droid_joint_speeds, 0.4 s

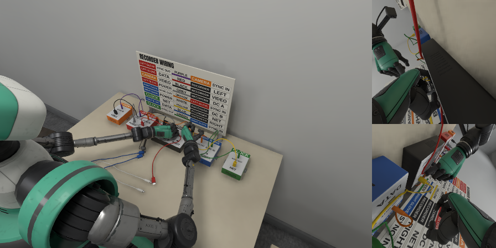R joints 27 36 -39 81 0 7 -45, 651 -186 144, 99 -13 -7, 13 99 0, 15, tips 17 26 106, 17 69 108, 6 44 74, -10 40 66, -21 39 59. L joints 37 6 -49 55 -7 3 -48, 659 -44 72, 98 1 -21, 0 100 3, 0, tips 18 -36 106, 25 -57 110, 6 -45 62, -10 -43 56, -22 -42 51. Torso joints 319. Base. Camera -30 -521 917, 61 36 -70, 50 -87 -1

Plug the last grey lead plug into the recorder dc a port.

[0.00, 0.00, 0.00, -0.01, 0.00, 0.01, 0.00, 0.84, 0.000, 0.000, 0.000, 0.000, 0.000, 0.000, 0.000, 0.000, 0.000, 0.000, 0.000, 0.000, 0.000, 0.000, 0.000, 0.03, 0.08, -0.07, 0.16, 0.04, -0.12, 0.05, 1.00, -0.002, 0.009, 0.006, -0.002, -0.009, 0.006, 0.000, 0.000, 0.000, 0.000, 0.000, 0.000, 0.000, 0.000, 0.000, 0.000, 0.000, 0.000, 0.000]
